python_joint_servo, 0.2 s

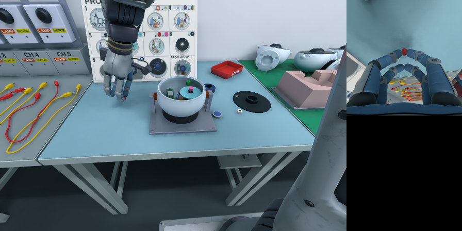R joints -34 12 105 16 51 -142, 719 342 807, 7 30 -95, -97 23 0, 8, tips 18 -11 147, 18 12 147, -18 7 145, -18 -8 145. Torso joints 95. Base. Head -4 43. Camera 317 184 1071, 73 -5 -68, -7 -100 0
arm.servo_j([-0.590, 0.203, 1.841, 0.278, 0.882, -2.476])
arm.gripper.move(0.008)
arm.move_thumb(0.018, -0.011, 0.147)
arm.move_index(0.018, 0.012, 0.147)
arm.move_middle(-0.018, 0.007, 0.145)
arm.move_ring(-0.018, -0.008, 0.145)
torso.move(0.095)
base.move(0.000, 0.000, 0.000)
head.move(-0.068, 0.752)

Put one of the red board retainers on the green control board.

arm.servo_j([-0.565, 0.151, 1.857, 0.254, 0.903, -2.395])
arm.gripper.move(0.000)
arm.move_thumb(0.018, -0.009, 0.146)
arm.move_index(0.018, 0.007, 0.145)
arm.move_middle(-0.018, 0.006, 0.145)
arm.move_ring(-0.018, -0.007, 0.145)
head.move(-0.070, 0.752)
